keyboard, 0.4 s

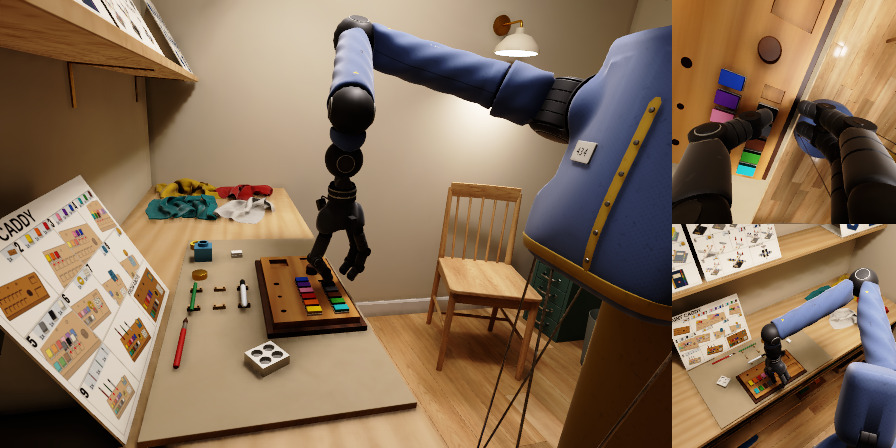R 33 366 813, 3 99 12, 84 -10 54, 30, tips 0 -26 175, 15 26 178, -15 27 178. Base. Camera 1237, 2 30 96, 100 -8 0

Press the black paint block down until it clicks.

> a1 r16 z6 thumb 0 -3 1
